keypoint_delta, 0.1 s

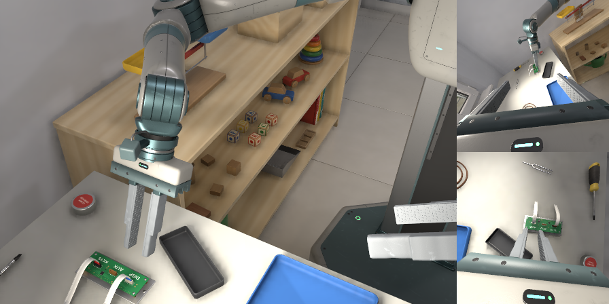R -157 628 529, -20 91 -35, -87 0 49, 28. L 194 420 376, -84 42 33, 51 43 74, 128. Camera 700, 0 63 78, 100 1 0

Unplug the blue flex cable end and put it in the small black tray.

R496505495496501501504501497 L500500500500500500500500500
